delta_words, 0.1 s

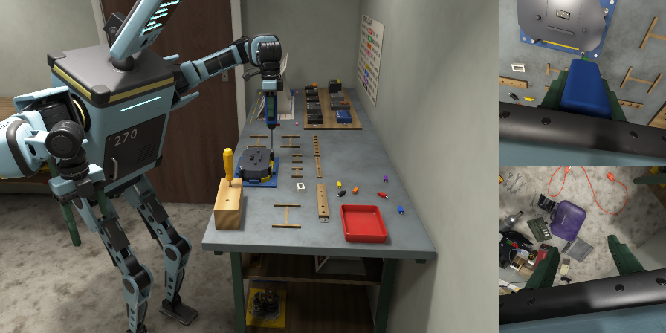R -421 506 773, 1 100 0, 69 0 72, 70. L 59 430 1312, 1 100 0, 11 0 99, 42. Base. Camera 650, -2 44 90, 100 4 0

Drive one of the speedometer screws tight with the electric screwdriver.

R right 1 up 1 L down 8 tipaway 0 close 10 B500500500
